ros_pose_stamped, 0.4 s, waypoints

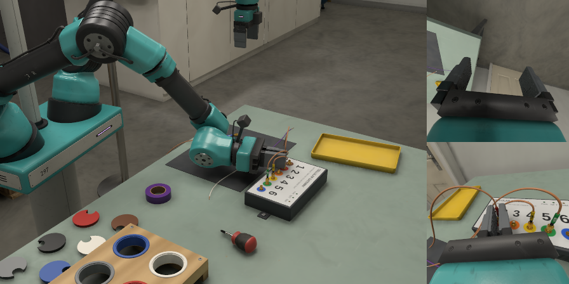R 823 -34 63, 98 18 -3, 18 -98 0, 8. L 534 441 201, 0 0 -100, 0 100 0, 94. Camera 1147 -1067 684, -39 79 -47, 90 43 -2
right_pose: {position: {x: 0.8226, y: -0.0339, z: 0.0633}, orientation: {x: -0.715, y: -0.066, z: -0.693, w: 0.062}}
right_gripper: {position: 0.0081}
left_pose: {position: {x: 0.5343, y: 0.4406, z: 0.2014}, orientation: {x: 0.000, y: 1.000, z: 0.000, w: 0.000}}
left_gripper: {position: 0.0940}

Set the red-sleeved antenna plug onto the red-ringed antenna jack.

right_pose: {position: {x: 0.8221, y: -0.0310, z: 0.0628}, orientation: {x: -0.730, y: 0.090, z: -0.673, w: -0.078}}
right_gripper: {position: 0.0231}
left_pose: {position: {x: 0.5344, y: 0.4404, z: 0.2013}, orientation: {x: 0.000, y: 1.000, z: 0.000, w: 0.000}}
